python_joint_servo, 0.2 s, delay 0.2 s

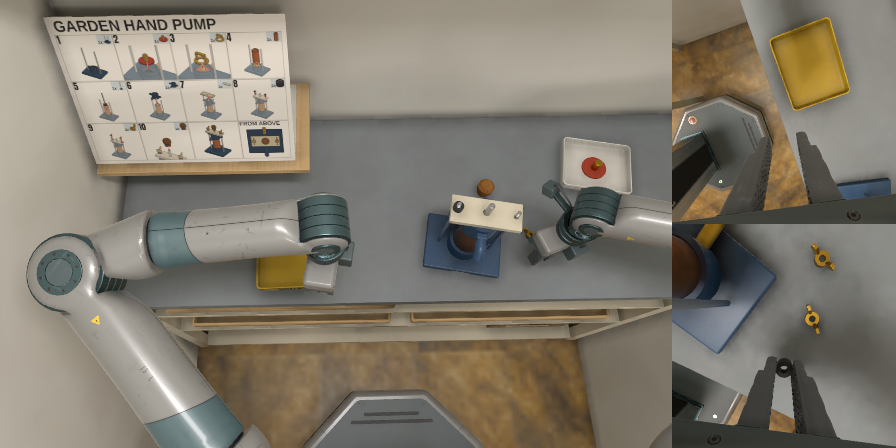R joints 107 51 -123 119 -89 68 46, 519 -283 853, 0 0 -100, 33 -94 0, 19. L joints 103 44 -88 129 105 -93 -14, 451 179 1009, 0 0 -100, 98 -18 0, 31. Torso joints 653. Base. Camera 208 165 1916, 35 -1 -94, -2 -100 0
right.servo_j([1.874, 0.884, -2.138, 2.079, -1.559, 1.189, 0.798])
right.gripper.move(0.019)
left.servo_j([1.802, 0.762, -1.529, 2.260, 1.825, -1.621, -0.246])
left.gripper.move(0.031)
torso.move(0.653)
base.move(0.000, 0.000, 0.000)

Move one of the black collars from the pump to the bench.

right.servo_j([1.799, 0.884, -2.157, 2.062, -1.635, 1.142, 0.823])
right.gripper.move(0.008)
